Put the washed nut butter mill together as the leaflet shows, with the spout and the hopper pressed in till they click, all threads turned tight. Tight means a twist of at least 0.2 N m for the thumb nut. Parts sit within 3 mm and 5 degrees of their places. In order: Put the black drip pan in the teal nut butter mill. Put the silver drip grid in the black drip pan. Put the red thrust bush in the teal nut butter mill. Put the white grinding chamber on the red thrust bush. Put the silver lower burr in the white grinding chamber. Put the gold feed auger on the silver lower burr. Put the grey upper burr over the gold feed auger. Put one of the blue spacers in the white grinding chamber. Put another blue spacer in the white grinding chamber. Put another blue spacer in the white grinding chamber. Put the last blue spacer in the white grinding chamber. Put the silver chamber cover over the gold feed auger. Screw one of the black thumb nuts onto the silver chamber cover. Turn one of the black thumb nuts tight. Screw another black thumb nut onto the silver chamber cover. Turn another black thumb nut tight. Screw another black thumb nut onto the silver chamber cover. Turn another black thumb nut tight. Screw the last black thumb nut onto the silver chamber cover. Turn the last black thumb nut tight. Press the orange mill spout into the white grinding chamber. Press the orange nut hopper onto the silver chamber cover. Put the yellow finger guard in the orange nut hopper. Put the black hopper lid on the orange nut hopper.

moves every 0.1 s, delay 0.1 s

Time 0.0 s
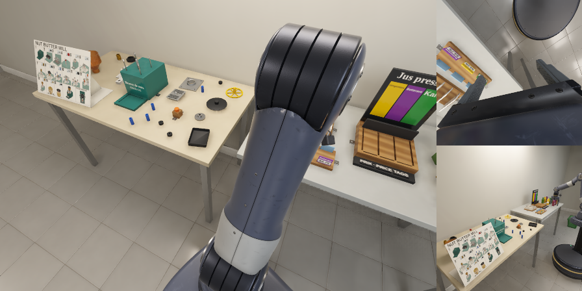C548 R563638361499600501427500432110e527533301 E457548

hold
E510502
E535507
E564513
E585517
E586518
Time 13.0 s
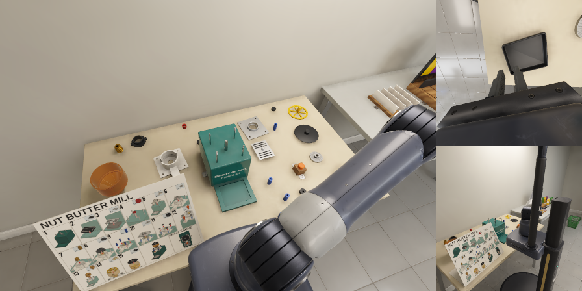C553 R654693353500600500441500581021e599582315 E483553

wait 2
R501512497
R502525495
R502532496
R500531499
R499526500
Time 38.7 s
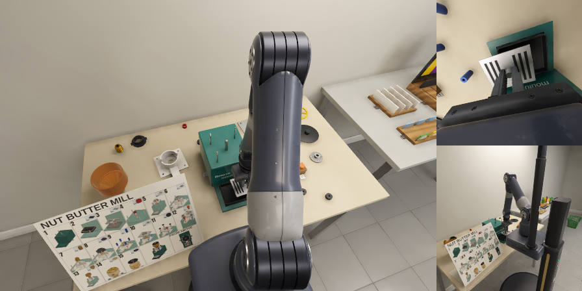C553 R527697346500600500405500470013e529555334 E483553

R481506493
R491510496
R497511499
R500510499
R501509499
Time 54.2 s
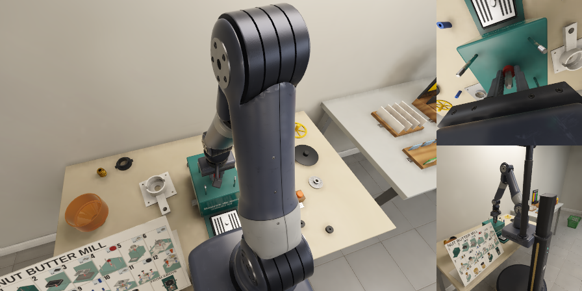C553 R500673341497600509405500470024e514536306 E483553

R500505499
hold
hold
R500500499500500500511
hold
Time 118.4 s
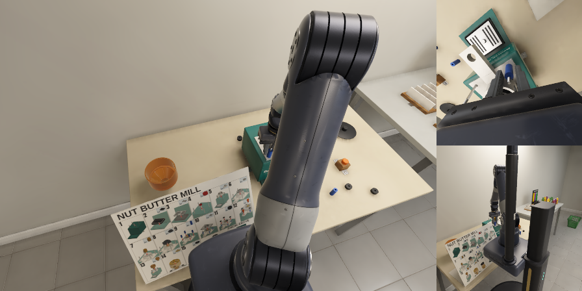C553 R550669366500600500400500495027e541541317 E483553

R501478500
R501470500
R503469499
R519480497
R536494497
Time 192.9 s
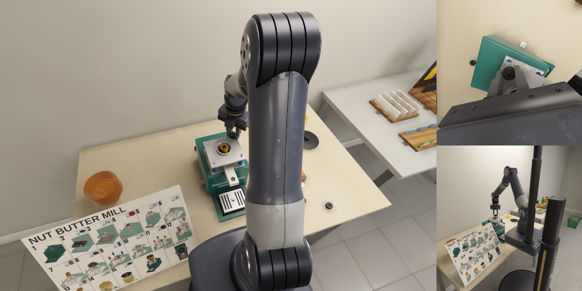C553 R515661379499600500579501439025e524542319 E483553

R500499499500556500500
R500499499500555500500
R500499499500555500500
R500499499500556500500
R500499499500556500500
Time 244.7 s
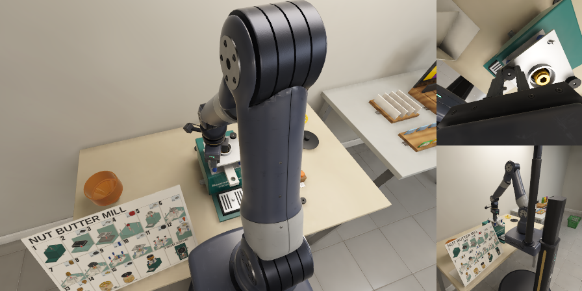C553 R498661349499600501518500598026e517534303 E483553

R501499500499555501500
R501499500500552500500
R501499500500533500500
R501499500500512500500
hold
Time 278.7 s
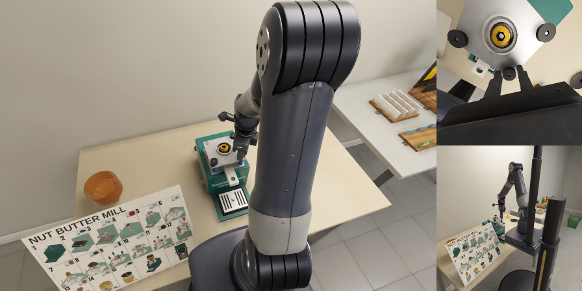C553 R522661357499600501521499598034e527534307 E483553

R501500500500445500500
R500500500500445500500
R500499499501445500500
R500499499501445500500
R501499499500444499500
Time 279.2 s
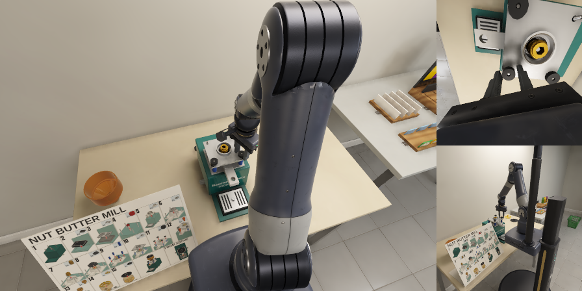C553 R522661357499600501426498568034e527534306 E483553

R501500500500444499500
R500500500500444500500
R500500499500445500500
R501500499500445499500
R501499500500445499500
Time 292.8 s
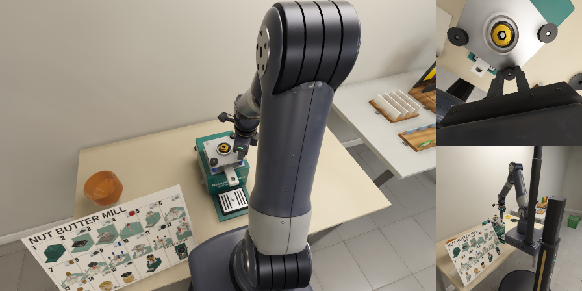C553 R522661357499600501531499595026e527534307 E483553

R500500500500509500500
R500500500500508500500
R500500500500509500500
R501500500500516500500
R501500500500522500500
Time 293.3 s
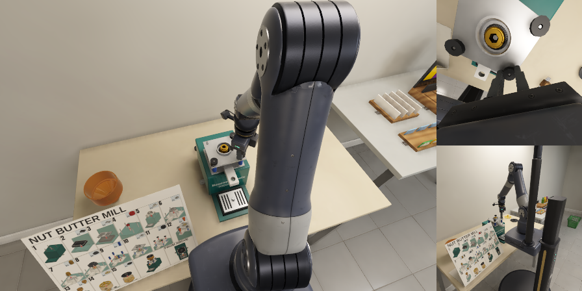C553 R522661357499600501547500588025e527535307 E483553

R501500499500519500500
R500500500500496500500
hold
hold
hold
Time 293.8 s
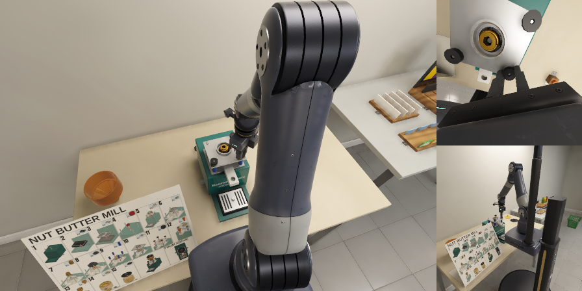C553 R522661357499600500558500581024e527535307 E483553

hold
R501500500500499500512
hold
hold
hold
R500499499
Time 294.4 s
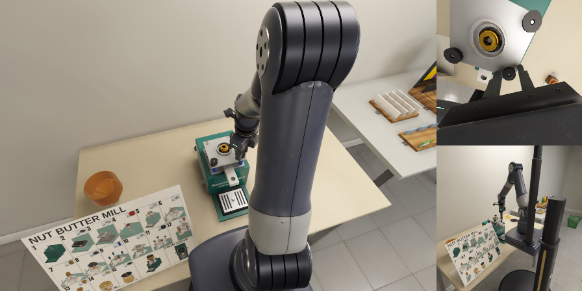C553 R522661357499600500557500582036e527535307 E483553

hold
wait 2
R500486500
R499474501500498500500
R494474505500492500500
R489482511500485501505
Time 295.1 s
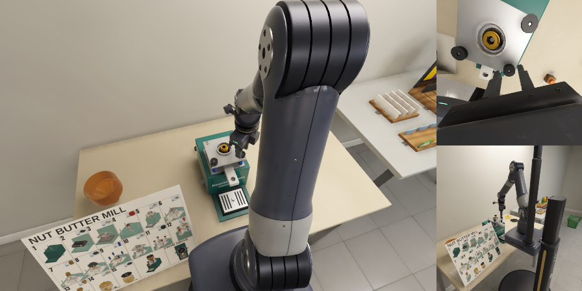C553 R522655357499600500556500583036e527533302 E483553

R485489515500482501500
R485494515500481501500
R485497514501481501500
R485499514501481501500
R485500515500481501500
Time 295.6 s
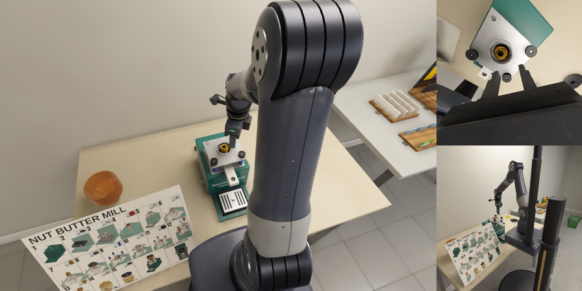C553 R514650364498600501527500596041e525533303 E483553

R485500515500481501500
R485501514500481501500
R485501514500481501500
R485501514500481501500
R485502514500481501500
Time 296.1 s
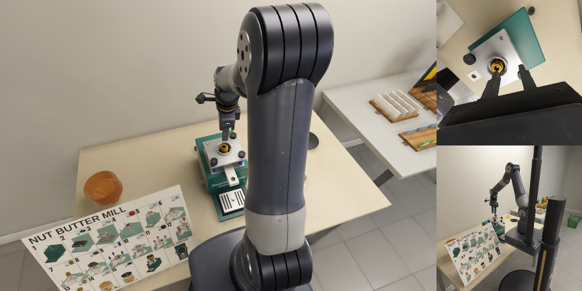C553 R506650373496600500490500600041e521537310 E483553

R485502514500481501500
R485502514500481501500
R486502514500482501500
R486502514499482501500
R486503514499481501500
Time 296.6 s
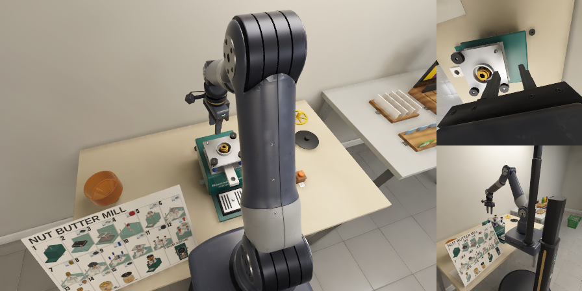C553 R497651381495600498455500589041e517541317 E483553

R485503514500481501500
R485504513500481501500
R485506513499481501500
R486508514499481501500
R485509515500481501500
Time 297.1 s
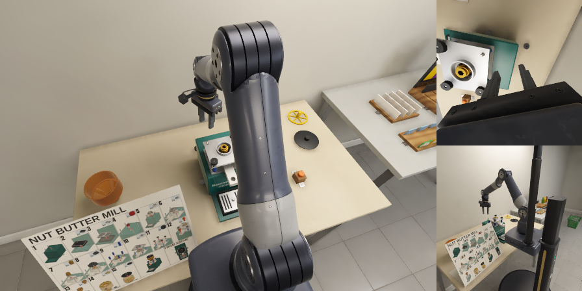C553 R489654388495600494426500568041e513548325 E483553

R485511514500481500500
R485514514499481500500
R486519513499482501500
R487524513500482501500
R487534513500482500500
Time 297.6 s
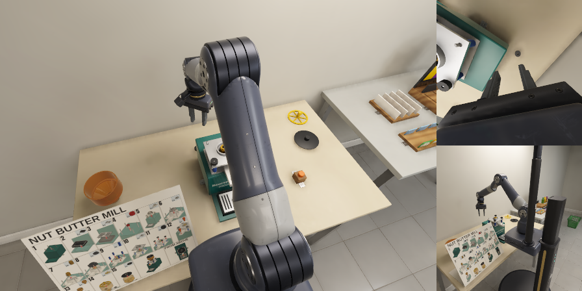C553 R480661396497600492407500537041e507559334 E483553

R488543512499483500500
R491550509499488501500
R495552505500493501500
R498552502
R500548500501499500500
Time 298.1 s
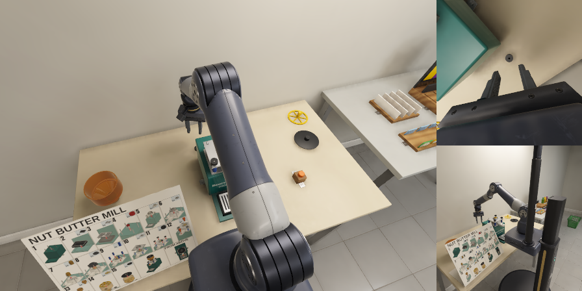C553 R474686402499599489401500512041e501578344 E483553

R501538499
R501524499
R501509500
R501502499
hold
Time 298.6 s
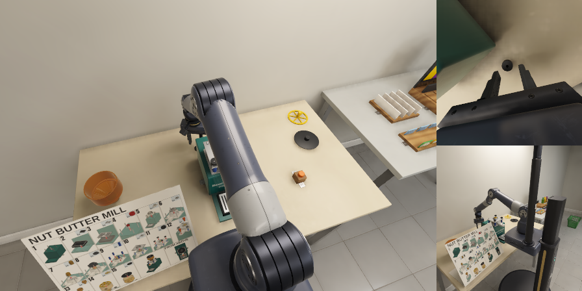C553 R474703402499599490401500511041e499590348 E483553

hold
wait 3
R500498499
hold
hold
hold
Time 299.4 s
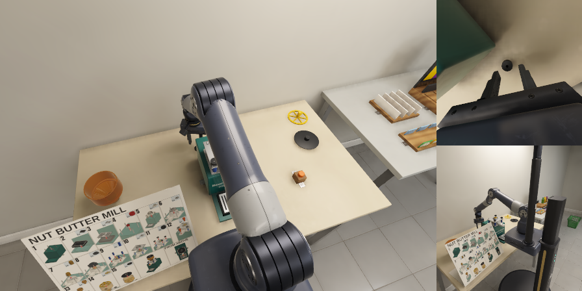C553 R474703402499600490401500511041e499589348 E483553

R503509496495500501500
R504518493490500501500
R504519494492499501500
R502514497
R501508498
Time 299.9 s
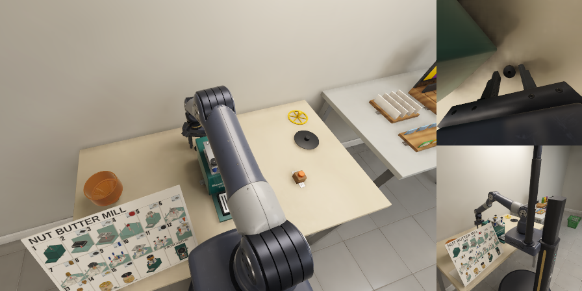C553 R475709400498598480401500510041e500597350 E483553

R500504499
hold
hold
R501500500500500500480
hold
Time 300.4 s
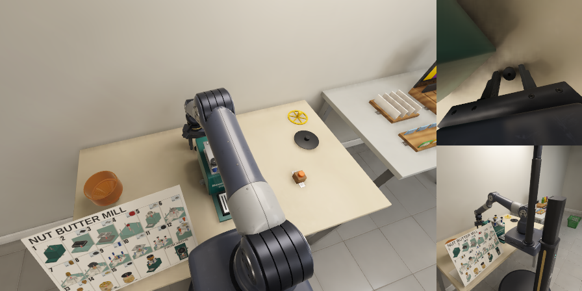C553 R475711400498598481401500510041e500599351 E483553

hold
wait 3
R500499499500500500493
R500499499500500500504
hold
hold
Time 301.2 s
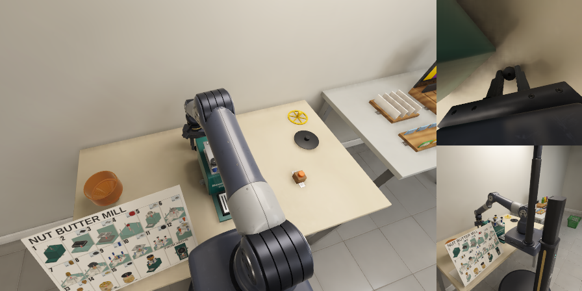C553 R475712400498598480401500510026e500600351 E483553

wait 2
R501485499
R501469499
R501456499
R501450498500499500500
R502447497500497500500
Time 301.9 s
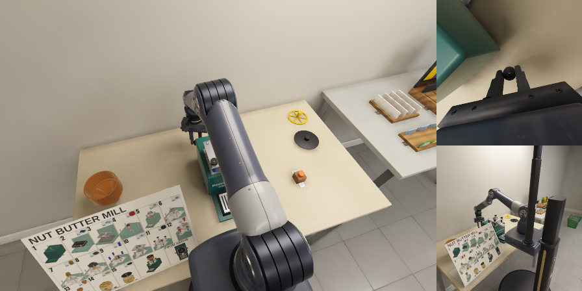C553 R475697400498598481401500510026e500591349 E483553

R504447494499494500500
R506448490499490499500
R507449487500487499500
R508456485500484500500
R509466484499482500500
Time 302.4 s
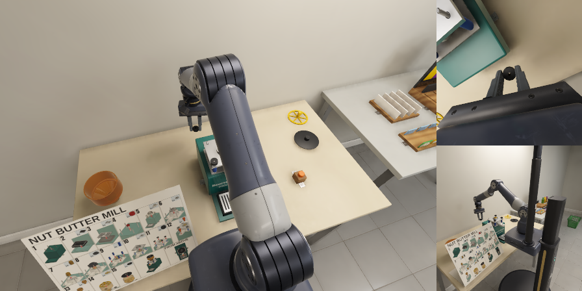C553 R478669396502598481400500493026e503570340 E483553

R509473483499481500500
R509479482500481500500
R510484483500482500500
R510487484500482500500
R510488483500481500500
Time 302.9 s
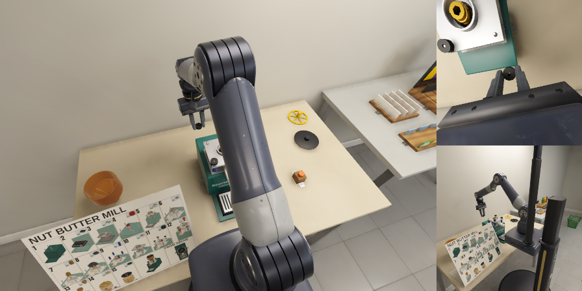C553 R482658387508598483409500459026e505557331 E483553

R509488483500482500500
R509488483500482500500
R509489483500482500500
R509490483500481500500
R510491484500481500500
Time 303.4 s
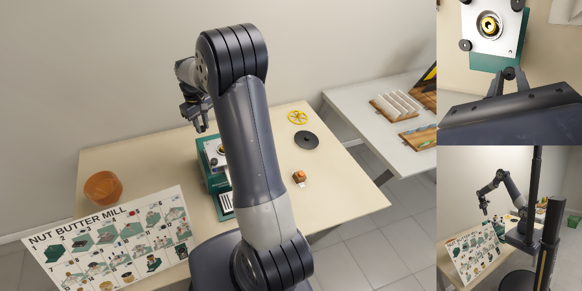C553 R487652378513598487429500430026e507548322 E483553

R510493484500482500500
R509496484499483499500
R506505488499487499500
R504513493500493500500
R502511497
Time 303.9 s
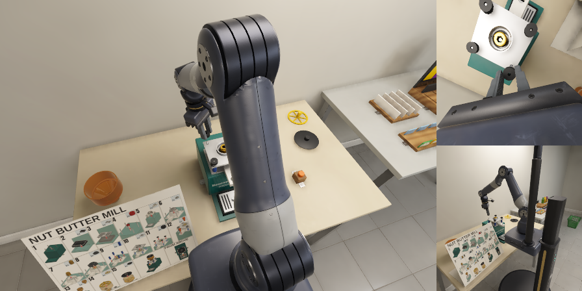C553 R491652371517598491452500412026e509542315 E483553

R501503499500499500500
hold
hold
R501505499500500501500
R500510498
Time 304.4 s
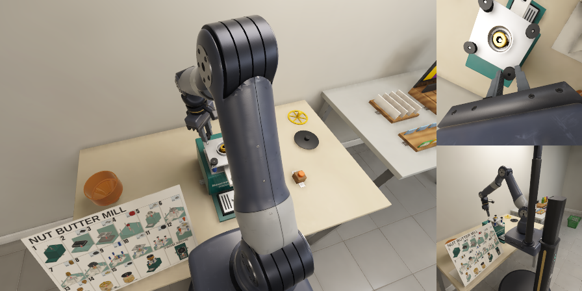C553 R491654371517598491454500411026e509543316 E483553

R500512498
R500510500
R501508500
R501507499
hold
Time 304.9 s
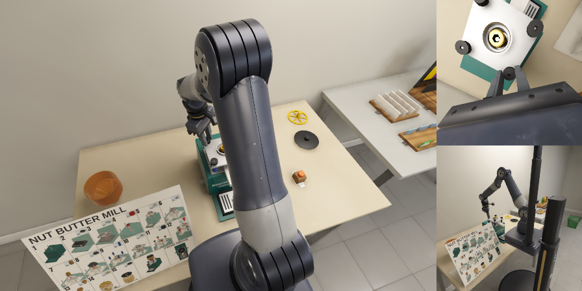C553 R491659370517598491454500411026e508545318 E483553

hold
R501500499500500500510
R501500499500500500508
hold
hold
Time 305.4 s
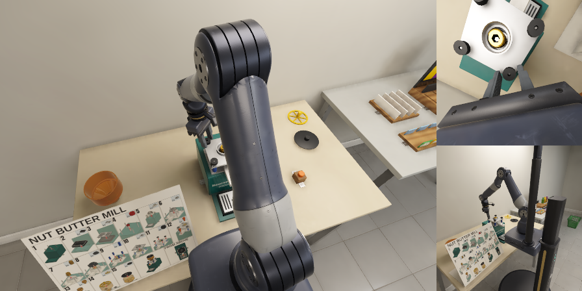C553 R491660370517598491454500411034e507545319 E483553

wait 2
R500499500502500504500
R500500500504500508500
R500500499505500509500
R500499499505500508500
R500499500504500507500
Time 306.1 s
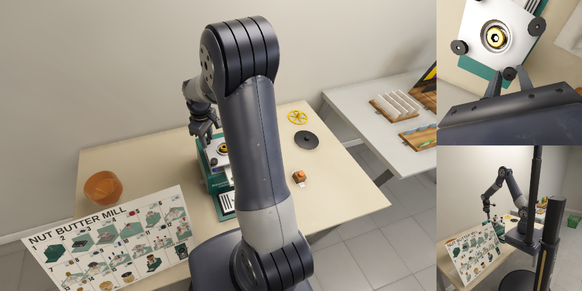C553 R491660370508600496454500411034e510543317 E483553

R500499500502500505500
R500499500501500503500
hold
R501500499
R501500499500500500487
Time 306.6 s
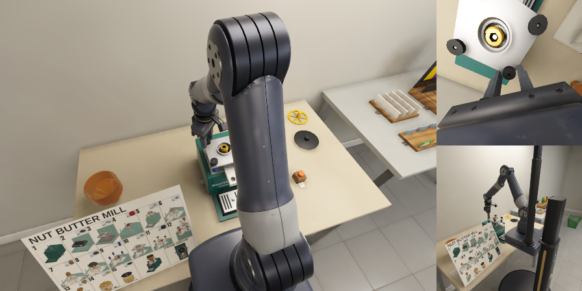C553 R491660371500600500454500411034e512541315 E483553

hold
hold
hold
hold
R500499499500500500493
R500499499500500500504
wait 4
R500499499500522500500
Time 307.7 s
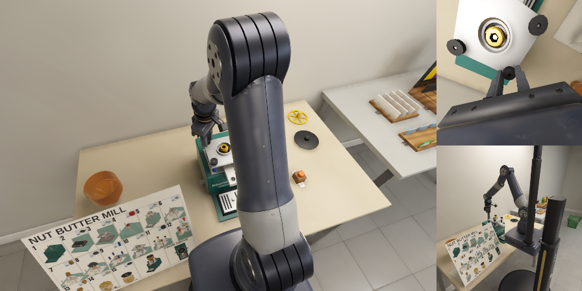C553 R491660371500600500454500411026e512541315 E483553

R500500499500545500500
R500500499501553500500
R500500499501555500500
R500500499501554500500
R501500499501554500500
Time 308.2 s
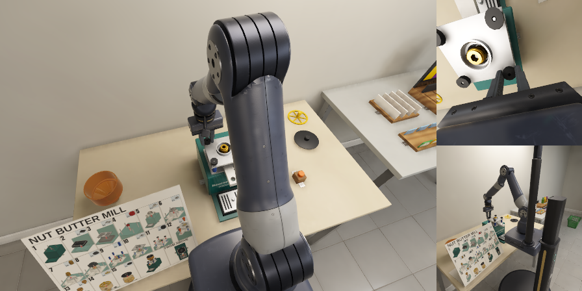C553 R491660371500600500403500474026e512541315 E483553

R501500499501555500500
R501500499501555500500
R501500499500554500500
R501500499500553500500
R501500499501553500500
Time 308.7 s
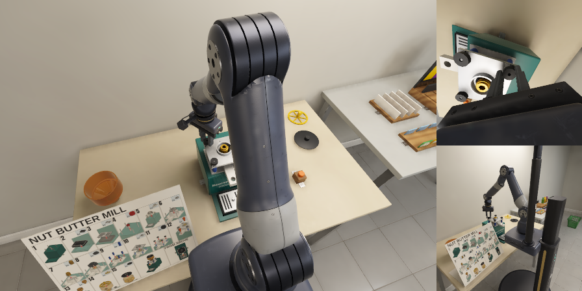C553 R491660371500600500428500569026e512541315 E483553

R501500499501553500500
R501500499501553500500
R501500499501553500500
R501500499501554500500
R501499499501554500500
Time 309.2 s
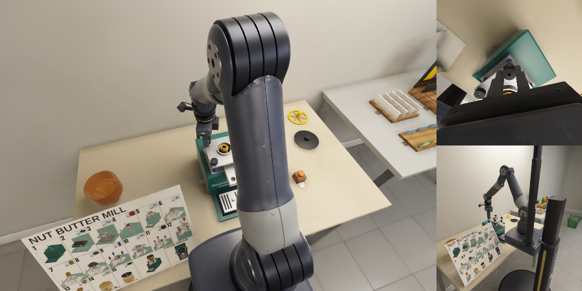C553 R491660371500600500520500598026e512541315 E483553

R501499499501554500500
R501499499501550500500
R501499499501532500500
hold
hold
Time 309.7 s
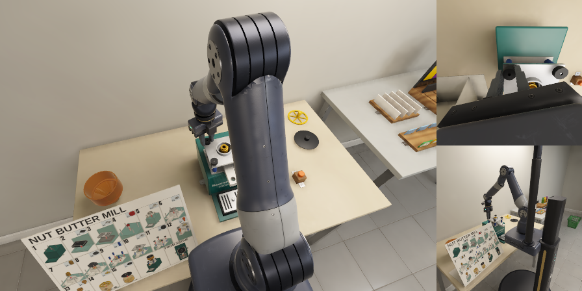C553 R491660371500600500583500556026e512541315 E483553

hold
R501499498500477500510
R501499498500454500508
R501499499500445499500
R500499500500444500500
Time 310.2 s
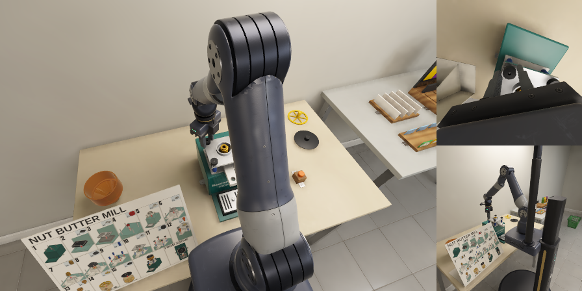C553 R491660370500600500552500585034e512541315 E483553

R500500500500445500500
R501500500500444500500
R501499499500445500500
R501499499499445500500
R501500500499445500500
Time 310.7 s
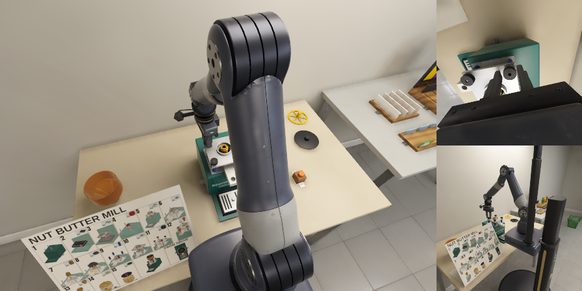C553 R491660370500600500453500588034e512541315 E483553

R501500500500444500500
R501499499500444500500
R500499499500445500500
R500500500499445500500
R501500500499445500500
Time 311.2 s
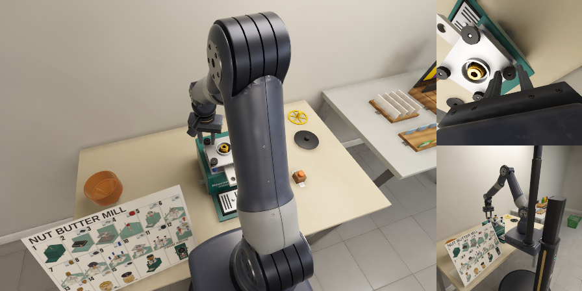C553 R491660370500600500400500503034e512541315 E483553

R501499499500445500500
R501499499500444500500
R500499499500444500500
R501500500499445500500
R501499500499444500500
